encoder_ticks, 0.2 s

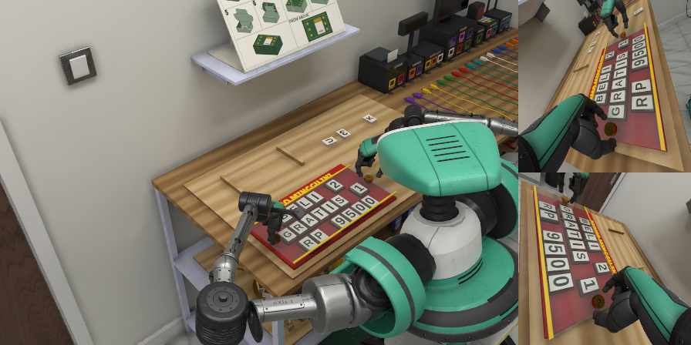R joints 132 88 -114 127 97 -56 -5, 452 -242 905, 0 0 -100, 72 69 0, 23, tips 15 20 124, 15 73 125, 7 43 74, -10 40 66, -22 39 60. L joints 127 69 -111 126 99 -50 -2, 453 140 902, 0 1 -100, -55 83 1, 23, tips 15 -20 124, 15 -74 126, 6 -43 74, -10 -40 66, -21 -39 59. Torso joints 164. Base. Camera -317 776 1898, 62 -48 -62, -64 -77 -5
3546,3044,752,3497,3149,1412,1994,23,15,20,124,15,73,125,7,43,74,-10,40,66,-22,39,60,3497,2839,782,3485,3170,1480,2026,23,15,-20,124,15,-74,126,6,-43,74,-10,-40,66,-21,-39,59,164,0,0,2048

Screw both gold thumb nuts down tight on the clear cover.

3508,2984,772,3385,3375,1363,1605,23,15,21,124,15,74,125,7,44,73,-10,40,66,-21,39,59,3522,2832,766,3564,2930,1432,2459,23,15,-20,124,15,-74,126,6,-43,73,-10,-40,67,-21,-39,59,164,0,0,2048
